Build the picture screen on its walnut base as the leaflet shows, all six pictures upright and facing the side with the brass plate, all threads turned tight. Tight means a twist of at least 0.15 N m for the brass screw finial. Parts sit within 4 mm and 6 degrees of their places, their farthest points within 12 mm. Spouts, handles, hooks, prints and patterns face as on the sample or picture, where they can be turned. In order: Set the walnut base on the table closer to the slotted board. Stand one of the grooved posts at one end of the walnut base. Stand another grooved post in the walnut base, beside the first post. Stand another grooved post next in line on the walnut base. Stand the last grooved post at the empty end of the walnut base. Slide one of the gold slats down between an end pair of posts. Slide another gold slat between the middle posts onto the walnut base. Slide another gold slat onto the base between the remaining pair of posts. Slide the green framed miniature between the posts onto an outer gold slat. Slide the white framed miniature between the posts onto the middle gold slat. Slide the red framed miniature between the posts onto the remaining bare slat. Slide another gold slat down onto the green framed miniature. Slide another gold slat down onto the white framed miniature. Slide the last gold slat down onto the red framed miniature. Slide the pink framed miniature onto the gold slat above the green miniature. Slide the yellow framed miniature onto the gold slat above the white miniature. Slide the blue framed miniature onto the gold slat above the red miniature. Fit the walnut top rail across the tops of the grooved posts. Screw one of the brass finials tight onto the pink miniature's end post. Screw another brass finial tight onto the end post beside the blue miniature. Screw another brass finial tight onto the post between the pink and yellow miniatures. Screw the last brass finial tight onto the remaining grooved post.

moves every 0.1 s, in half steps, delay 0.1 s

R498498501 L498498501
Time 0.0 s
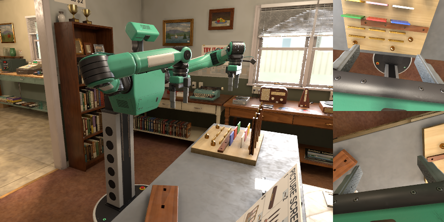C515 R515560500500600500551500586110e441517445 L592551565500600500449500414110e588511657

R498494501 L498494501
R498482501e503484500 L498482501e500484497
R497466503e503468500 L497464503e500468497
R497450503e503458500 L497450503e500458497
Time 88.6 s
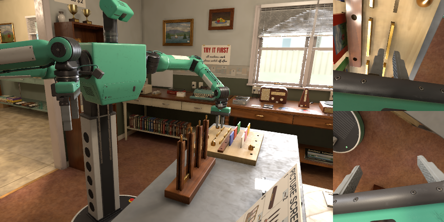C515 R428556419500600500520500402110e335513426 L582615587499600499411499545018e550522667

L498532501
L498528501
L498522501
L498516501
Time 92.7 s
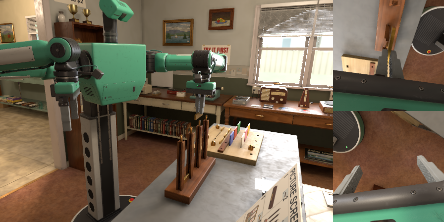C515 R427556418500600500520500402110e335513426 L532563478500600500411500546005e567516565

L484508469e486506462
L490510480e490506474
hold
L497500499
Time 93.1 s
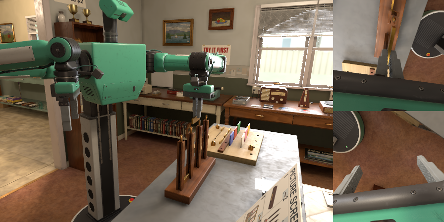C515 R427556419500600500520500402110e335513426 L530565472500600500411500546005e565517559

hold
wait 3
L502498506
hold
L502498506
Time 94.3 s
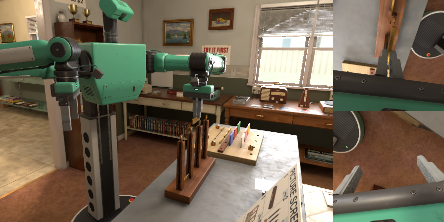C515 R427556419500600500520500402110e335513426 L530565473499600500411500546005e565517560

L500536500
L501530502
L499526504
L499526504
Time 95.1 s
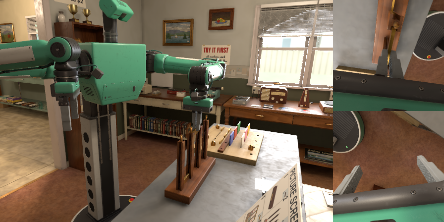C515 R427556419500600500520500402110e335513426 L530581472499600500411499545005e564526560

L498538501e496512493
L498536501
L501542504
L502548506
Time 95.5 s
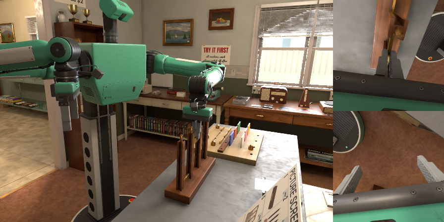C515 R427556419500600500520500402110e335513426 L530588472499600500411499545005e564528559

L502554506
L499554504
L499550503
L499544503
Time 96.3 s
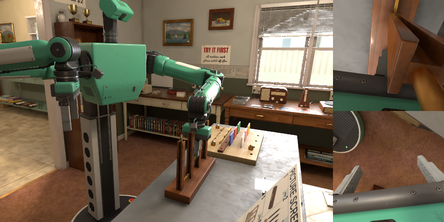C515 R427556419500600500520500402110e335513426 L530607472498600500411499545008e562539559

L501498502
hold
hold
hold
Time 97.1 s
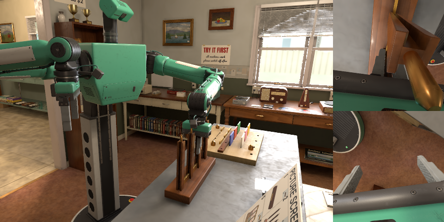C515 R427556419500600500520500402110e335513426 L530599472499600500411499545014e563534559

L499394503
L499390503
L502398506
L505408511500500500504e506448505
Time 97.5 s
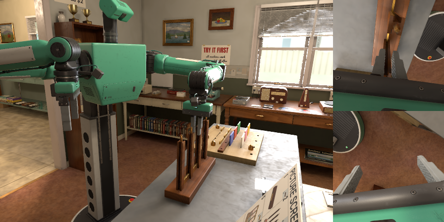C515 R427556419500600500520500402110e335513426 L530577472499600500411499545014e565524560

L508430520e508458512
Re503498497 L514450531e511476522
L525474547
L534490563
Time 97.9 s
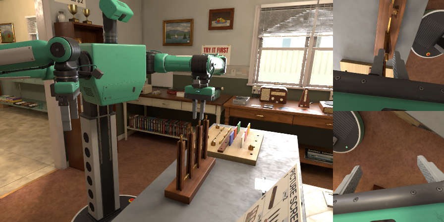C515 R427556419500600500520500402110e335513426 L533566478499600500411499545018e567517566

L545500582
L550498593
L554500600e523498602
Re504496499 L554502600
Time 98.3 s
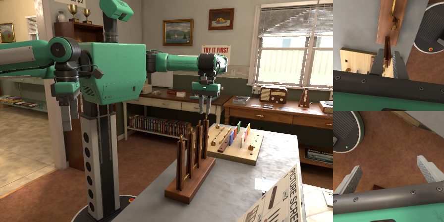C515 R428556419500600500520500402110e335513426 L544566496499600500411499545018e573518585

L554506598
L554512598
L551528597
L551536595
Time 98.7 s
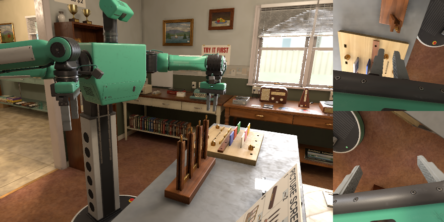C515 R427556419500600500520500402110e335513426 L554569514499600499411499545018e574519603

L550542593
L550544591499500498500
L550544591
L548544592e474500586
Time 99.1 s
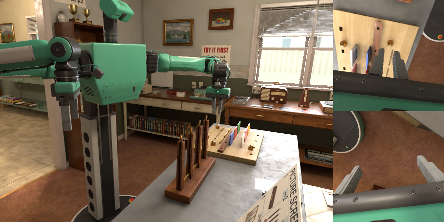C515 R428556419500600500520500402110e335513426 L566579536499600499411500545018e570523630

L548544592
L550544591
L550544593
L548544592
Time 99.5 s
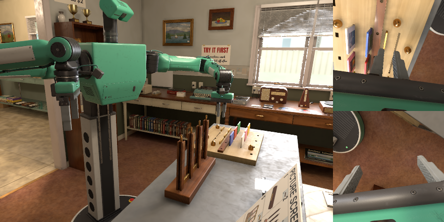C515 R428556419500600500520500402110e335512426 L576589555499600499411499545018e563523647

L548544592
L550544591
L550542591
L547542590
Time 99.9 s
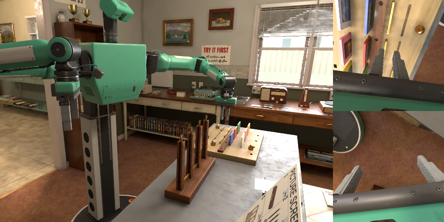C515 R428556419500600500520500402110e335512426 L587598574498600499411499545018e556522660

L547542590
L547544590
L546542586
L542538581
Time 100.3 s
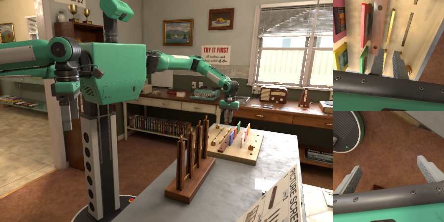C515 R428556419500600500520500402110e335512426 L597608592498600498411499545018e550521667

L534530569
L528524556501502497500
L520516538
L512510526
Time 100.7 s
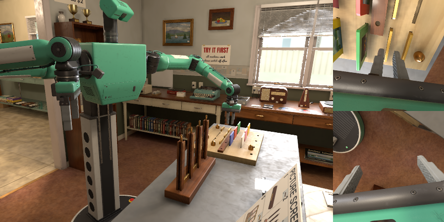C515 R428556419500600500520500402110e335512426 L603614603499600499411500546018e548521669

L504504513
hold
hold
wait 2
L497498499
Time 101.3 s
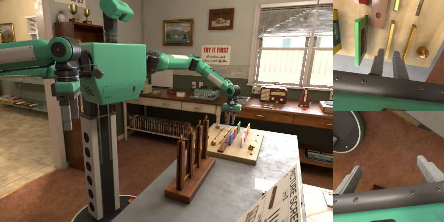C515 R428556419500600500520500402110e335512426 L605615606499600499411500545018e548521669

L497498497
L497498497
hold
hold
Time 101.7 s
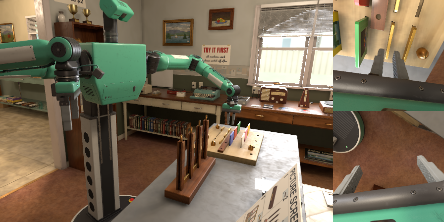C515 R428556419500600500520500402110e335512426 L605615605499600499411500545018e548521669

hold
L498512501
L498526501
L496530501
L496526501
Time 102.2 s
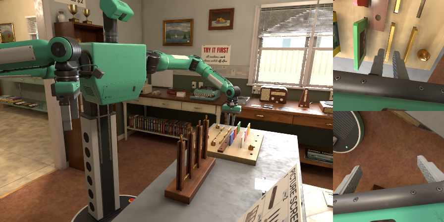C515 R428556419500600500520500402110e335512426 L605618605499600499411500545018e549521668

L498520501
L498516501
L498508501
hold
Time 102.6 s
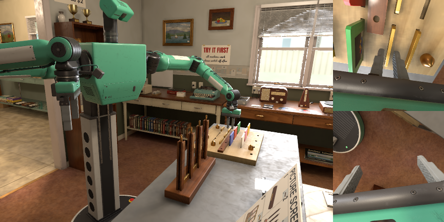C515 R428556419500600500520500402110e335512426 L604623605499600499411500545018e550523667

hold
L498498501500500500482
hold
hold
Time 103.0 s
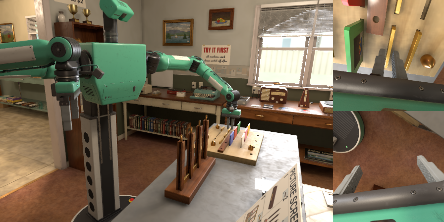C515 R428556419500600500520500402110e335512426 L604623605499600499411500545006e550523667

hold
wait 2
L498480501
L494460495
L488450483
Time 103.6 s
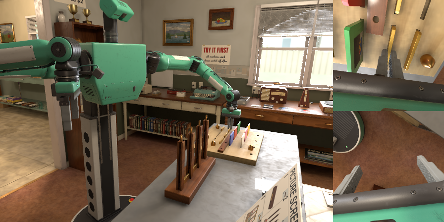C515 R428556419500600500520500402110e335512426 L604621605499600499411500545005e549522668

L479452467
L471452448
L460452433
L454448420
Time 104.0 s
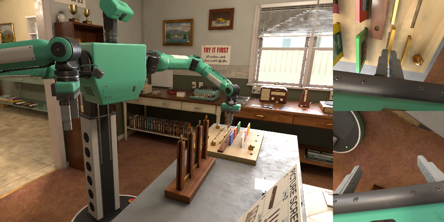C515 R428556419500600500520500402110e335512426 L600611597500600499411500546005e549521667

L450446415e523502474
L450444413e529500466
L450444413
L450444413
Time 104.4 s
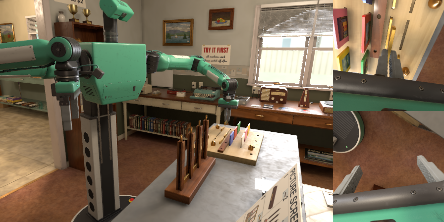C515 R428556419500600500520500402110e335512426 L590599579500600499411500546005e554521661

L448444414
L448444414
L450446413
L450446415
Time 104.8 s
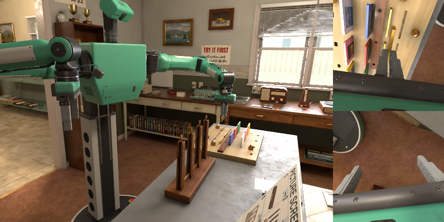C515 R428556419500600500520500402110e335512426 L580589563500600500411500546005e560522653

L450444413e537492425
L450444415498498501500e535488418
L450444415e533488416
L448446416
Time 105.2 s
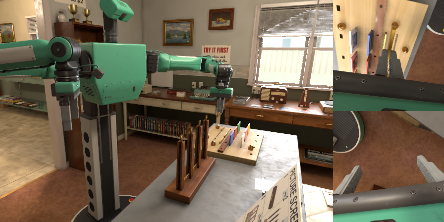C515 R428556419500600500520500402110e335513426 L569576542500600499411500545005e569521634

L448446414
L447448412501500502500
L447456412
L446470408e512486391
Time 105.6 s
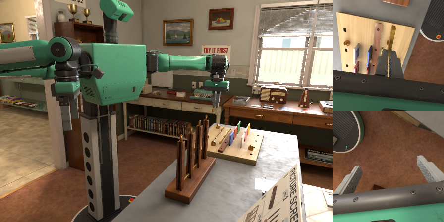C515 R428556419500600500520500402110e335513426 L559567526499600500411499545005e573519618

L444484407e505490389
L447494412e499496396
L453500423e494502408
L461502437e491498425
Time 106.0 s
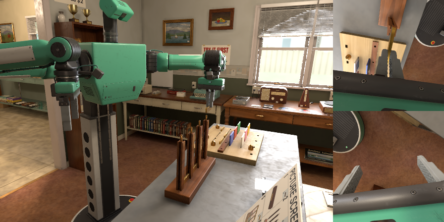C515 R427556419500600500520500402110e335512426 L548563506499600501411499545005e574517596

L471506453e492502442
L480508469
L488510481
L493506492
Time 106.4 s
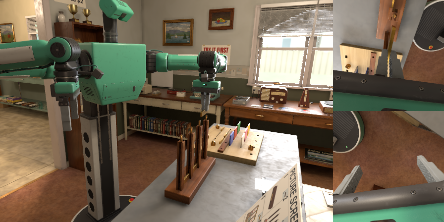C515 R427556419500600500520500402110e335512426 L541564494499600500411499545005e572517582

hold
hold
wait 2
L501498504
L502498506
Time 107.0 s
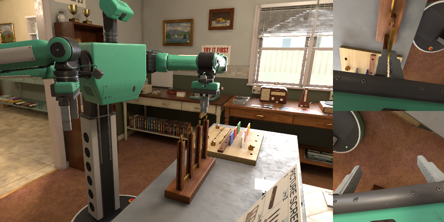C515 R427556419500600500520500402110e335512426 L541565493499600500411499545005e572517581

L502498506
hold
hold
L501516504
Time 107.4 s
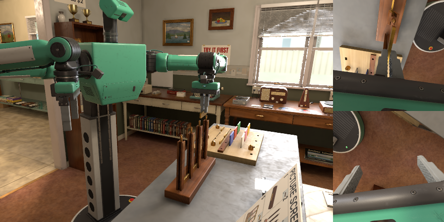C515 R427556419500600500520500402110e335512426 L541565494499600500411499545005e572517582

L501534502
L499538503
L499530503
L499524503
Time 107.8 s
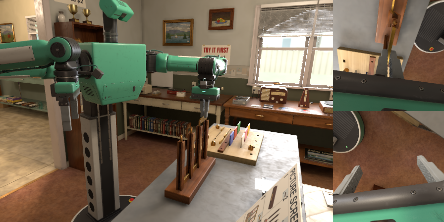C515 R427556419500600500520500402110e335512426 L541572494499600500411499545005e572521582

L499526504
L501534504
L501542504
L501544504
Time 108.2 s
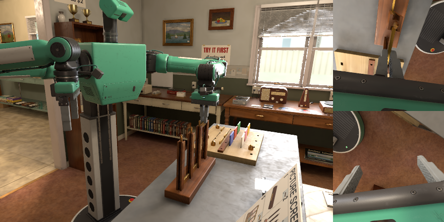C515 R427556419500600500520500402110e335512426 L541579494499600500411499545005e572525582

L499542503e496518495
Re505504496 L498538501e498510492
L498538501e498512492
L499542503e497524497
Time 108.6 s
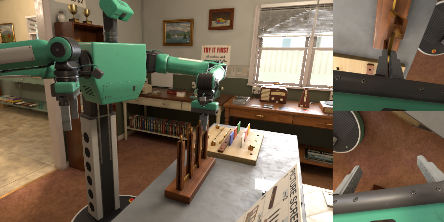C515 R427557419500600500520500402110e335513426 L541588493499600500411499545005e571528582

L499548504
L502552506
L501554504
L501550502
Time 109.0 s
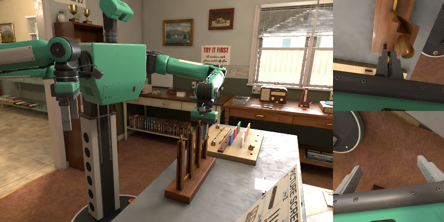C515 R427556419500600500520500402110e335513426 L541599494499600500411499545005e571534582

L499544503
L499534504
L501522504500500500510
L501510504500500500509
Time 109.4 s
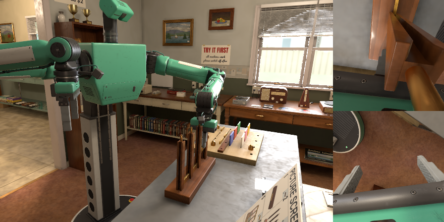C515 R427556419500600500520500402110e335513426 L541607494499600500411499545008e570538582

hold
hold
hold
hold
L501478502
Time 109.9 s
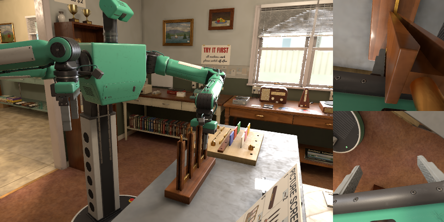C515 R427556419500600500520500402110e335513426 L541608494499600500411499545014e570538582

L501454502
L499428503e506464498
L499410503e508452498
L499396503e508446498
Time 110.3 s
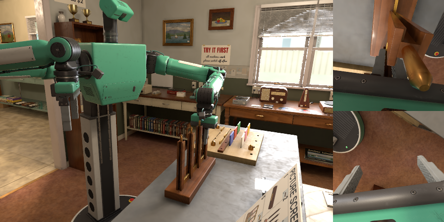C515 R428556419500600500520500402110e335513426 L541597494499600500411499545014e571531582

L499392503
L501396504
L504410507500500500506
L509430516
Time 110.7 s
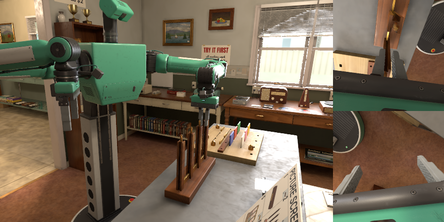C515 R427556419500600500520500402110e335513426 L541575494499600500411499545016e572522583

L517448528
L528472544
L538490555
L550502572e507498575
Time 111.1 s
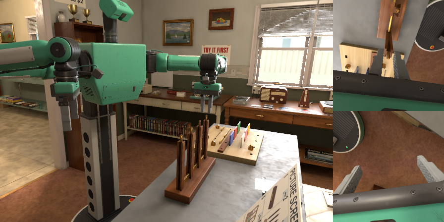C515 R427556419500600500520500402110e335513426 L546566500499600500411500545020e574519591

L558508585e505498591
Re503502497 L562518592
L562528590
L561530588
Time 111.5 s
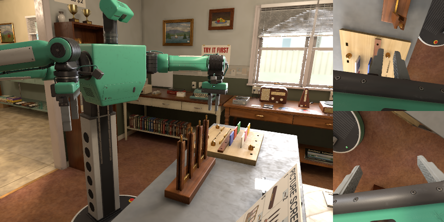C515 R427556419500600500520500402110e335514426 L556569515499600500411499545020e574519607

L559536588
L561534588
L561534588
L559534588
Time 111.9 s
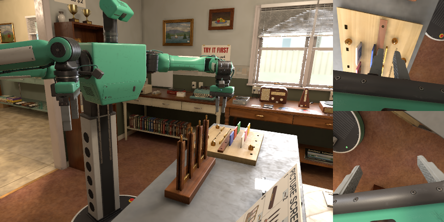C515 R428556419500600500520500402110e335513426 L571577535499600500411499545020e570522631

L559534588
L558534586
L560532586
L560532586
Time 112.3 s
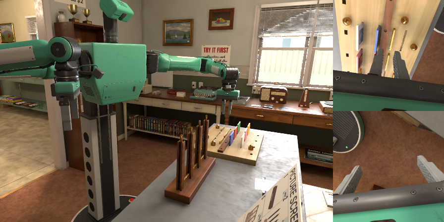C515 R428556419500600500520500402110e335513426 L582583551499600499411499545020e565523643

L558532586
L558534586499502498500
L558534586
L558532586
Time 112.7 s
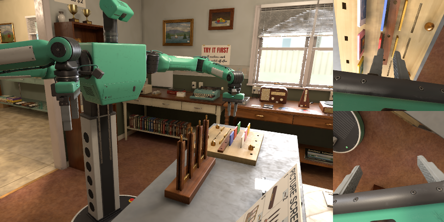C515 R428556419500600500520500402110e335513426 L597592571499600499411499546020e557523657

L558532586
L557530583
L551530576
L543524564
